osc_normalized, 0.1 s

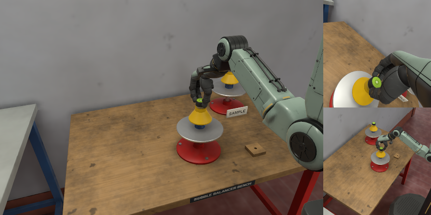R 496 88 242, 1 0 -100, 98 21 1, 30, tips 20 31 148, 31 80 150, 9 81 150, -13 51 67. Base. Camera -241 351 669, 85 -13 -51, -17 -98 -4

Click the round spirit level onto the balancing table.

[-0.003, 0.000, -0.016, 0.000, 0.000, 0.000, 0.73, 0.000, 0.000, 0.000, 0.000, 0.000, 0.000, 0.000, 0.000, 0.000, 0.000, 0.000, 0.000, 0.000, 0.000, 0.000]
